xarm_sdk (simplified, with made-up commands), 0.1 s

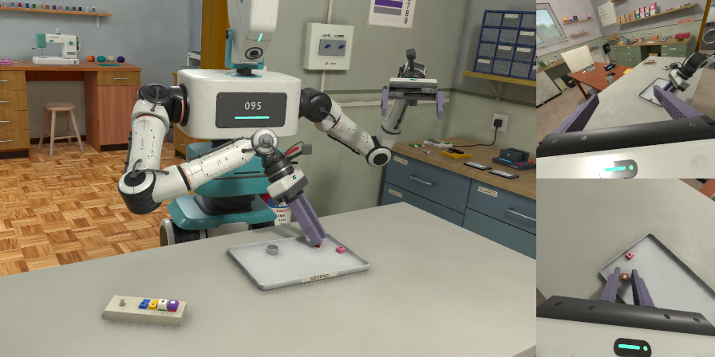R 453 59 28, 44 42 -79, 70 -71 0, 26. L 358 361 308, 76 -58 -30, -62 -78 -6, 128. Base. Camera 1401 -536 518, -86 41 -30, 41 91 7
right.set_servo_cartesian([453.3, 59.3, 28.0, 179.7, -37.5, 44.7])
right.set_gripper_position(175)
left.set_servo_cartesian([358.0, 360.7, 307.6, -167.9, -72.0, -50.3])
left.set_gripper_position(850)
base.move(0.0, 0.0, 0.0)

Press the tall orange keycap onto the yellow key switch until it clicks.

right.set_servo_cartesian([453.4, 59.3, 24.7, 179.7, -37.4, 44.8])
